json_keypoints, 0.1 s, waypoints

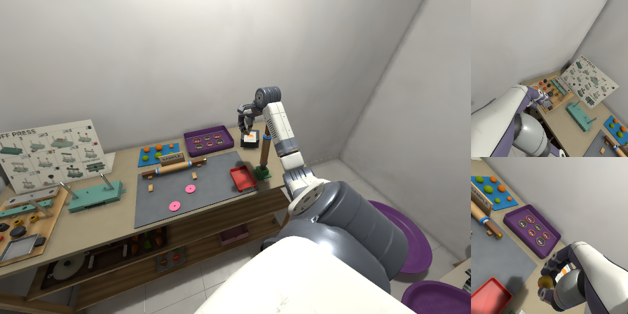R 513 -600 276, 0 0 -100, 96 -28 0, 17, tips 15 28 125, 24 60 125, 6 62 125, -10 42 56, -22 42 51. L 540 296 466, 39 -71 -58, -79 -58 18, 96, tips 15 12 123, 21 -106 124, 4 -106 125, -13 -107 122, -28 -104 102. Base. Head -49 42. Camera 105 -63 723, 49 -56 -67, -75 -66 0
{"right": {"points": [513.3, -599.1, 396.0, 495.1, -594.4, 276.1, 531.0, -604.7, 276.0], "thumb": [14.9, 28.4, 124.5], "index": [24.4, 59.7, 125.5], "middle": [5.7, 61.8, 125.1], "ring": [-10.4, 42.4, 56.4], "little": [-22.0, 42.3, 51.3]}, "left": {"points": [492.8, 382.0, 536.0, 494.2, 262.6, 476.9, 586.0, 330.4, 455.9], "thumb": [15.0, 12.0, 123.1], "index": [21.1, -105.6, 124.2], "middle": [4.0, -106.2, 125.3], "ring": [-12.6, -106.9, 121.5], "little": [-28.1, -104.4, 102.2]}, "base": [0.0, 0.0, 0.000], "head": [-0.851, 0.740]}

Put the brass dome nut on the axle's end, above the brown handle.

{"right": {"points": [494.3, -612.7, 456.5, 482.5, -612.5, 336.5, 505.9, -611.8, 336.5], "thumb": [15.7, 39.9, 121.7], "index": [22.9, 52.2, 122.9], "middle": [6.4, 57.8, 123.1], "ring": [-9.7, 41.7, 56.9], "little": [-21.6, 42.3, 51.1]}, "left": {"points": [492.8, 382.1, 535.9, 494.3, 262.7, 476.8, 586.0, 330.5, 455.9]}, "base": [-0.2, 0.1, 0.000], "head": [-0.843, 0.738]}
